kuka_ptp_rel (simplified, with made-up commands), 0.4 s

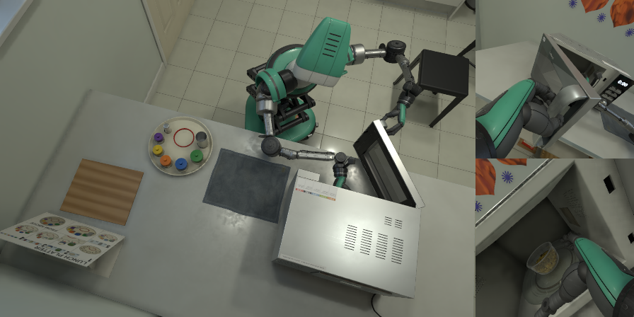R joints 98 29 -68 85 -6 -85 157, 817 -185 139, 97 11 -23, 12 -99 5, 96, tips 15 -29 113, 21 125 111, 4 125 112, -13 124 110, -29 119 90. L joints 115 72 -69 109 123 -46 44, 581 130 219, -13 -86 -49, -99 16 -3, 23, tips 16 -32 123, 21 -68 126, 4 -72 126, -13 -68 122, -28 -63 109. Torso joints 53. Base. Camera 856 -769 1522, -32 17 -93, 47 88 0

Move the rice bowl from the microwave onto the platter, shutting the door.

R: PTP_REL {A1 2.96, A2 -5.75, A3 -0.16, A4 -21.30, A5 -0.55, A6 12.09, A7 4.39}
R: SET_thumb({thumb_x 0.1, thumb_y 1.4, thumb_z 0.7})
R: SET_index({index_x -0.1, index_y -2.4, index_z 1.8})
R: SET_middle({middle_x 0.0, middle_y -2.0, middle_z 1.5})
L: PTP_REL {A1 0.13, A2 0.03, A3 0.08, A4 0.02, A5 0.01, A6 -0.09, A7 0.09}
L: GRIP(8.1)
